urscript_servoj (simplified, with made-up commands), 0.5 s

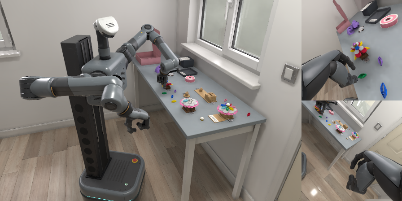R joints 89 147 -81 135 136 -64 -40, 343 -405 203, -1 0 -100, 74 67 0, 8, tips 17 29 108, 25 63 109, 6 44 75, -13 40 67. L joints 113 90 -124 126 -89 99 -13, 343 318 71, 0 0 -100, 46 -89 0, 8, tips 17 -30 124, 25 -64 125, 6 -44 75, -13 -40 67. Torso joints 529. Base. Camera 546 -1100 757, -18 85 -49, 98 20 -1
right: servoj([1.5564, 2.5582, -1.4207, 2.3535, 2.3724, -1.1167, -0.6958])
right: rq_move(235)
right: set_thumb([0.017, 0.029, 0.108])
right: set_index([0.025, 0.063, 0.109])
right: set_middle([0.006, 0.044, 0.075])
right: set_ring([-0.013, 0.040, 0.067])
left: servoj([1.9701, 1.5630, -2.1692, 2.2040, -1.5511, 1.7208, -0.2313])
left: rq_move(235)
left: set_thumb([0.017, -0.030, 0.124])
left: set_index([0.025, -0.064, 0.125])
left: set_middle([0.006, -0.044, 0.075])
left: set_ring([-0.013, -0.040, 0.067])
set_torso([0.529])
set_base([0.000, 0.000, 0.0000])

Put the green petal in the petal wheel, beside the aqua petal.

right: set_index([0.026, 0.063, 0.109])
right: set_ring([-0.013, 0.040, 0.066])
left: servoj([1.8810, 1.5148, -2.1887, 2.1936, -1.6042, 1.6347, -0.1845])
left: set_thumb([0.017, -0.029, 0.124])
set_base([0.000, 0.000, -0.0004])
